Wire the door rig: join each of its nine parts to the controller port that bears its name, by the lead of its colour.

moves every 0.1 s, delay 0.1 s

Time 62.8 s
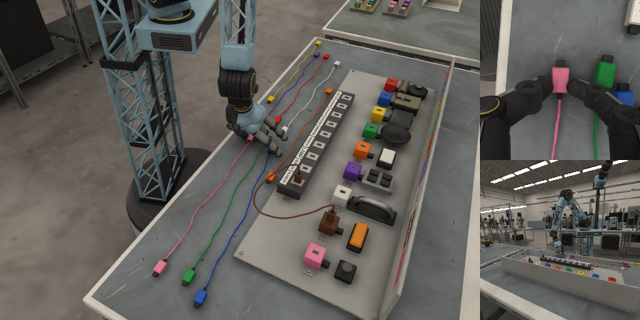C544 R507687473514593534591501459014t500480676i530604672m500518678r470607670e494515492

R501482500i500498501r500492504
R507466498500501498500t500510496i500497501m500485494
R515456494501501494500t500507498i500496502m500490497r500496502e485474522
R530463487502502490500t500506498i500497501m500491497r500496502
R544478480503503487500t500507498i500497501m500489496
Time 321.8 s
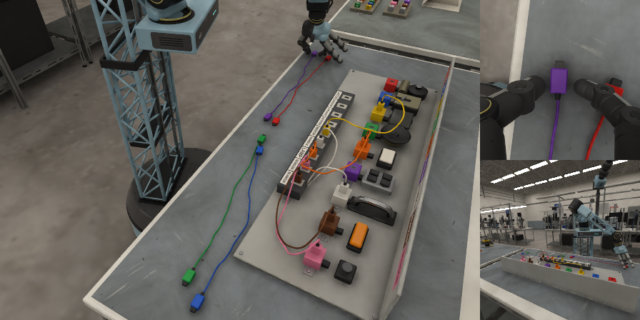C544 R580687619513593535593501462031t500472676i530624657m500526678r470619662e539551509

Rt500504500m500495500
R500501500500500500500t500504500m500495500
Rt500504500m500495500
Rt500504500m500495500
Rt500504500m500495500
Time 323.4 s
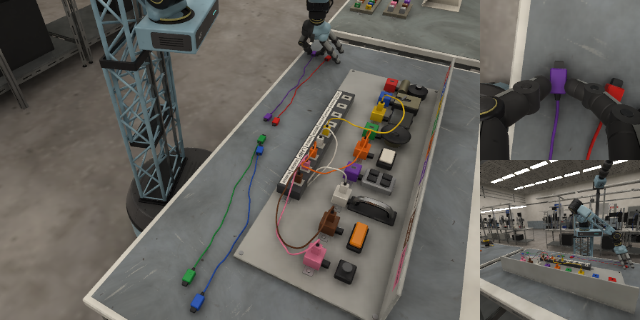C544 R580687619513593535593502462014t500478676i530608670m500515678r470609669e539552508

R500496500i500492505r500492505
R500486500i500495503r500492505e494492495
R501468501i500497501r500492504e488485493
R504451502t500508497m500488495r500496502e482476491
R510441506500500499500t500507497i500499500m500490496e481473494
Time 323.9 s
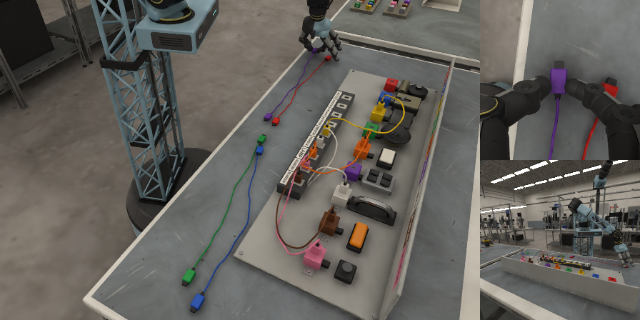C544 R580683619513593535593501462014t500478676i530599675m500515678r470602674e537548507

R518440512500501497500t500509497i500497501m500488495r500497501e485475499
R526450506501501496500t500510496m500486494r500497501e488484498
R531464492501501496500t500511496m500484493e489493490
R525478469501502496500t500512495m500482492r500498501e482497476
R511489449501502495500m500482493e470496463
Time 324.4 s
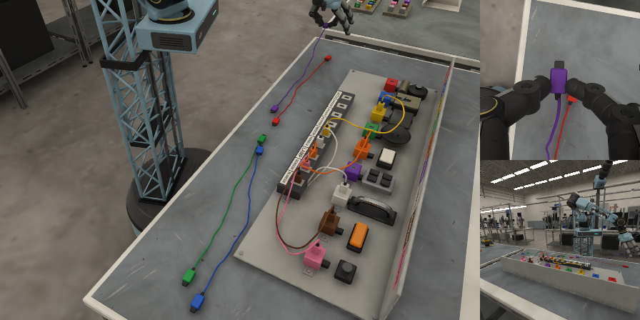C544 R588656621518592535592497461014t500478676i530596676m500516678r470596676e529538505

R498496437501502494500e459495456
R492499433501502495500t500511496m500484493e454496454
R490500434501502495500t500512496m500482493e452498456
R490500434501501495500e451500458
R489501434501502496500t500511496m500484493e450504460
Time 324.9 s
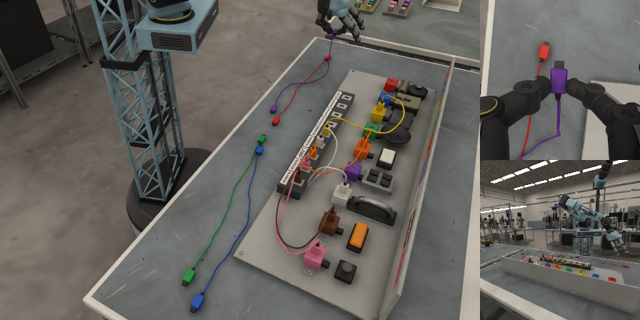C544 R592652594527590536590490458014t500478675i530595676m500516678r470594677e509536484

R490502434501502496500t500512496m500482493e449508461
R490506435501502496500e450513464
R491509436501502495500t500511496m500484493e450517465
R490516437500502496500t500512496m500482493e454523468
R491523439500501497500e459528470
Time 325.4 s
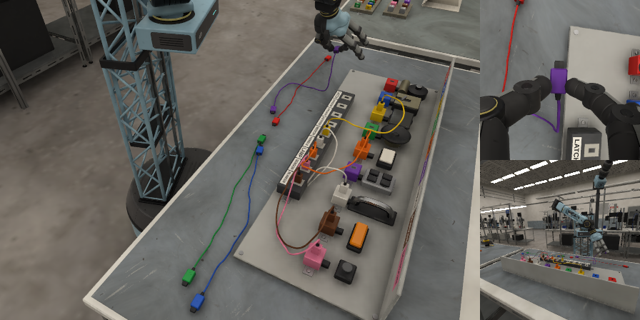C544 R586653557536586537587482454014t500478675i530595676m500516678r470594677e483541464

R492528444e467531474
R493531452e474531478
R495528464e483526485
R497522476e490518491
R499512487e496509496
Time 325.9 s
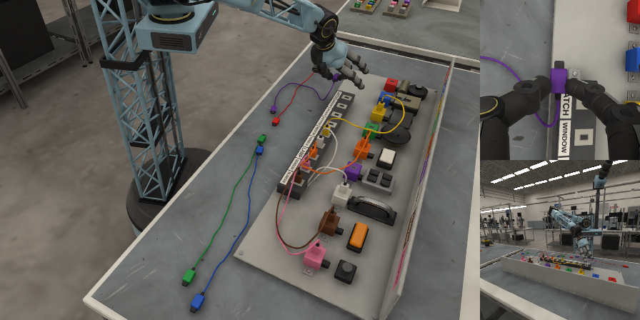C544 R582667530539584537586480454014t500478676i530595676m500516678r470594677e466557451

R499505494t500508497i500499500m500488495e499502499
Rt500505498m500493497e500498500
hold
Rm500492497
Ri500501500r500501499
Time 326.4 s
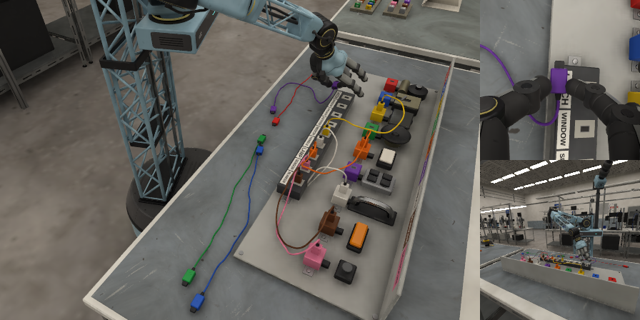C544 R582670527539585536586480454015t500478676i530594676m500516678r470594677e465559450

R501500502500501500500
R504502506
R506505509
R508508510500501500500
R506509508e513503503
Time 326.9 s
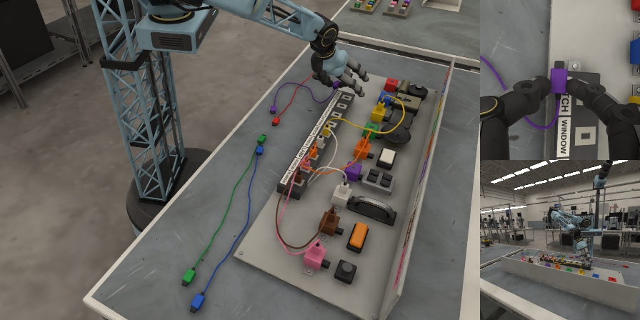C544 R583671528539585536586480453015t500478676i530595676m500516678r470595676e468558451

R504508504e507505500
R502506501e503504499
R501505500
R500505500503500498500e496509496
R500505499509498495500e484525488
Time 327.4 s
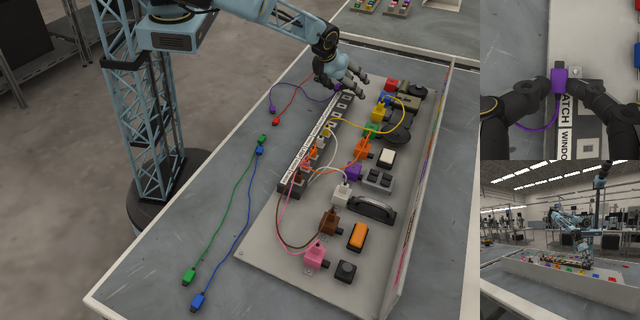C544 R585675531540584536586480452015t500478676i530595676m500516678r470595676e472560452

R500506497514497492500m500491497e471546480
R500506497516496491500t500507498m500489496e466561478
R501507498515497491500t500508497m500487495e464568480
R501506499515497492500t500509497m500485494e466571485
R501507499515497492500t500511496m500483493r500499500e468573490
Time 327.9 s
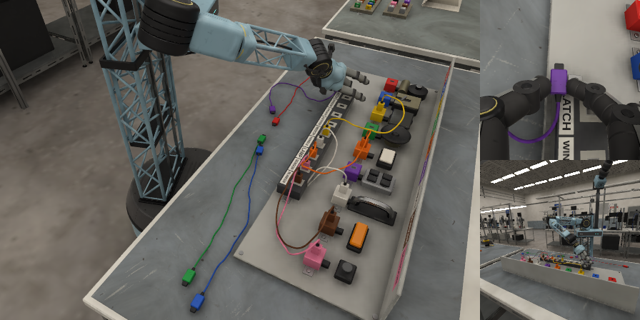C544 R586677530548568556585480452015t500478675i530595676m500516678r470595676e459581444

R501508499515496492500t500512496m500481493e470573495
R501508499515496491500e473572500
R502508500514497492500m500482493e478570505
R502507501510498494500e486548505
hold
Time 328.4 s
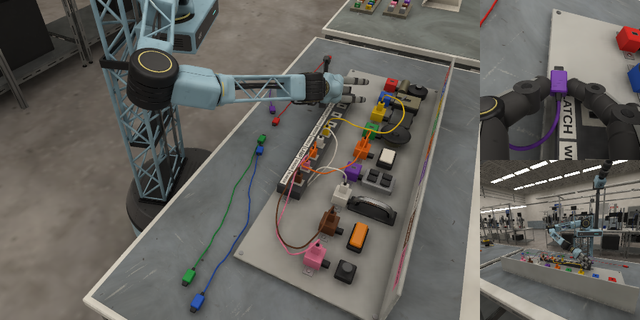C544 R586678530552545573585480452014t500479675i530595676m500516677r470594676e445615442

hold
hold
R501494502t500515495i500501499m500476490r500502499
R500481502t500527488i500504498m500460478r500505498
R500460502t500532484i500503499m500453470r500504499
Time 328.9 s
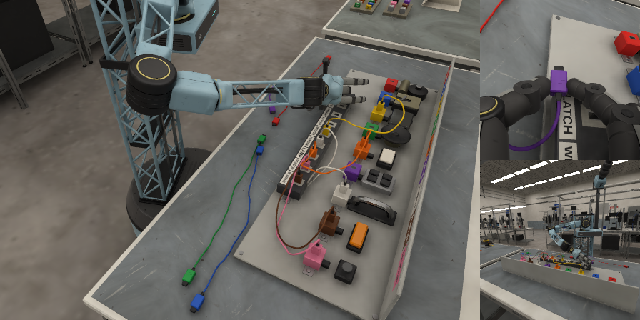C544 R586677530552543574585480452014t500479675i530595676m500516678r470595676e443620442

R498444499500499501500t500527487i500498501m500460477r500499501e497463496
R499442488499499502500t500521491i500493503m500467483r500493503e496459497
R500448475496500503500i500494502m500468484r500494503e494457498
R499460458487500505500t500524489i500498501m500463479r500497501e493453500
R497471448478500508500t500528486i500501500m500458474r500501500e497452502
